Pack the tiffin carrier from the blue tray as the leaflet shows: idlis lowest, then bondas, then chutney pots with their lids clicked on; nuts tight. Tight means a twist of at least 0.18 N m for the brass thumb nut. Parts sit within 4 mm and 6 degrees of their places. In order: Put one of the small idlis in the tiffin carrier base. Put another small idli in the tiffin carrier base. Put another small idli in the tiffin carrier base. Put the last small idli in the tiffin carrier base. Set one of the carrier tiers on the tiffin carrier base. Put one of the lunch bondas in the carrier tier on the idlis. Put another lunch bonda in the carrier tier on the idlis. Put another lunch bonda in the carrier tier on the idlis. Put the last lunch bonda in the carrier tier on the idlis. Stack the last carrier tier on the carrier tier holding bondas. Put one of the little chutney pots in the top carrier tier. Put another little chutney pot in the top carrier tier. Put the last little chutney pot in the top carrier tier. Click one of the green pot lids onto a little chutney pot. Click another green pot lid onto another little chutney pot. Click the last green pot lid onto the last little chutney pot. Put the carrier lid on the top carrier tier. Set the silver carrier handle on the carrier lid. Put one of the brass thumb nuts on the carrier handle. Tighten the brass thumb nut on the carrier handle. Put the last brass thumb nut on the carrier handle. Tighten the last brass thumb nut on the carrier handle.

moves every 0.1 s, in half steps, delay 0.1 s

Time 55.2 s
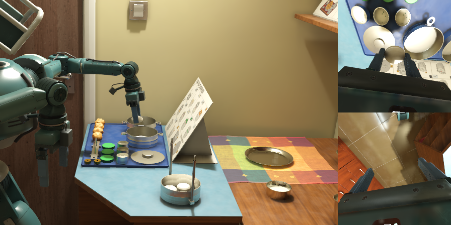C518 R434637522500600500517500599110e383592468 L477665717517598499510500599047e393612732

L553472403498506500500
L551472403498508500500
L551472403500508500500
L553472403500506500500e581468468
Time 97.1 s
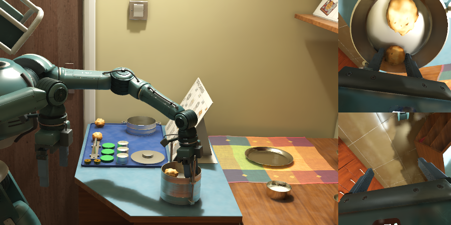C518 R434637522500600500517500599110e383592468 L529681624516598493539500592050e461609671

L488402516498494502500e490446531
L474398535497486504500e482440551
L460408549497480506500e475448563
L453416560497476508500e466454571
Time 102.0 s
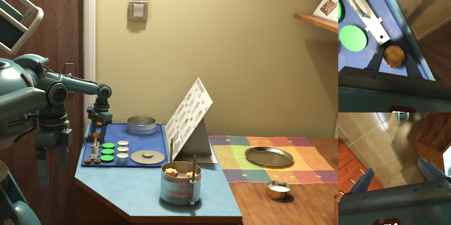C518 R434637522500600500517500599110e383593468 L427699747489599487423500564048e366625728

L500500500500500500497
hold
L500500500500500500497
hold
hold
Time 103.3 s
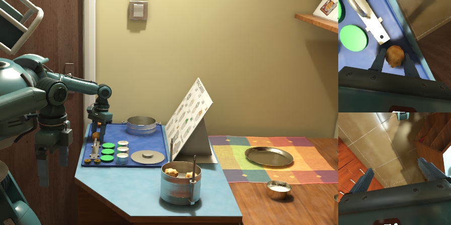C518 R434637522500600500517500599110e383593468 L428699747489599487423500564041e366625728

L508442485500498500508
L524426463500496500500e498496500
L537426443498494500500
L550436428498494500500
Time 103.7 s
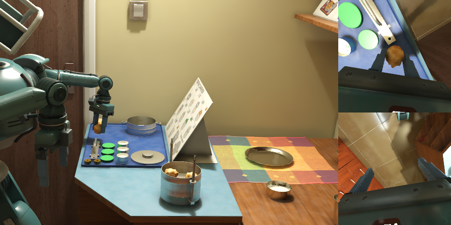C518 R434637522500600500517500599110e383593468 L432684740490599487422501562041e365624728

L554448417500492500500
L558458412500492500500
L560464410498492500500e554492510
L561468408498492500508
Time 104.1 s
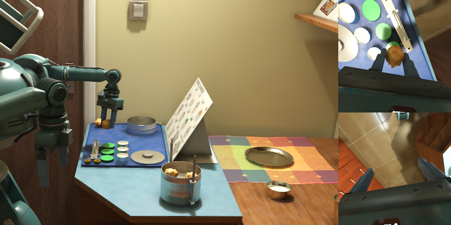C518 R434637522500600500517500599110e383592468 L445675722490599486418500558040e375621731

L562468410500492500500
L559470408500492500500
L559468408498492498500
L560468410498492498500
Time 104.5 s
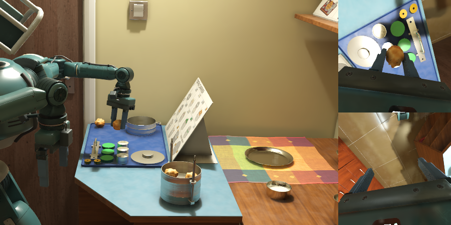C518 R434637522500600500517500599110e383592468 L458668703491599485415500553040e391615732

L560468410500494500500
L560468410500494500500
L561468408500492500500
L560468410498492498500
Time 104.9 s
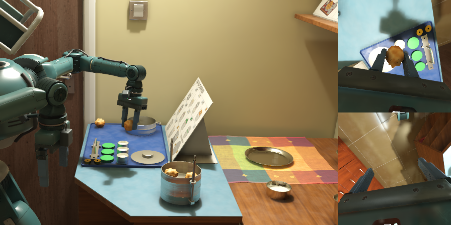C518 R434637522500600500517500599110e383592468 L471661683492599485412500548040e410606728

L560468410498492498500e582456460
L560466410500492498500
L561466408500492500500
L559468408500492500500
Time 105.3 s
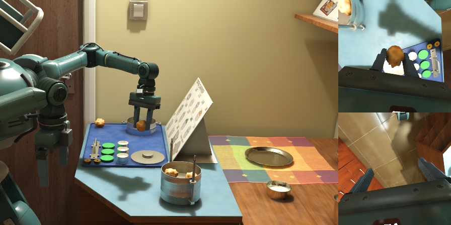C518 R434637522500600500517500599110e383593468 L484654664492599485410500543040e428597718

L559468408498492498500
L560470410498494498500
L561474408500494500500
L561482406500492500500e560476412
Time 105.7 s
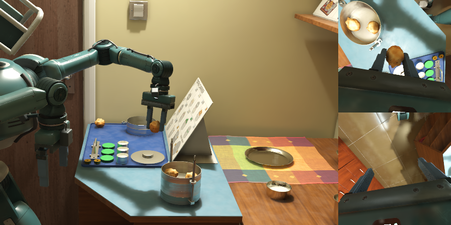C518 R434637522500600500517500599110e383593468 L497648645493598484408500538040e444592702

L561490406500492498500
L562494410500492498500
L556502415500492498500
L548510428500494498500
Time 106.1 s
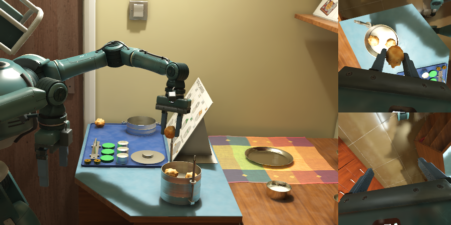C518 R434637522500600500517500599110e383593468 L510646625494598483406500533040e456590682

L536514447500496498500
L524518469
L512516486
hold
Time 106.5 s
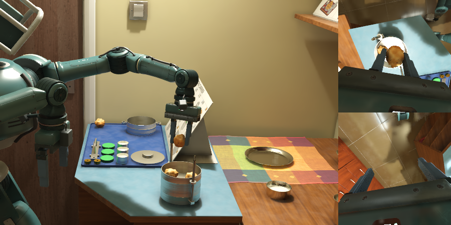C518 R434637522500600500517500599110e383593468 L516650617495598483405500531040e459593672

hold
L500500502
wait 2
L500528500
L500558502e504522502
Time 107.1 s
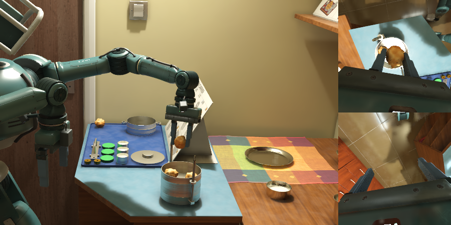C518 R434637522500600500517500599110e383593468 L516650617495598483405501531040e459594672

L500586502e506536501
L500600502498500500500e508544499
L498604500e507548495
L500594500e505546493
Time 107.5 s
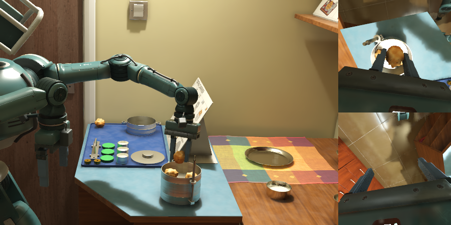C518 R434637522500600500517500599110e383593468 L516669618494598483405500531040e461603672

L500572500e505538491
L500552500e503528494
L500536500e503518494
L500522500
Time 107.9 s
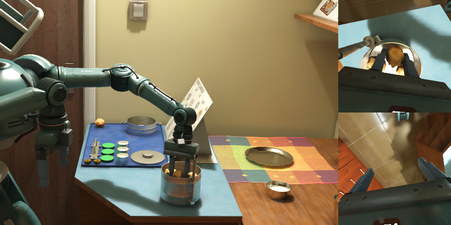C518 R434637522500600500517500599110e383592468 L516684618495598483405500531040e461609670

L500512500
hold
hold
hold
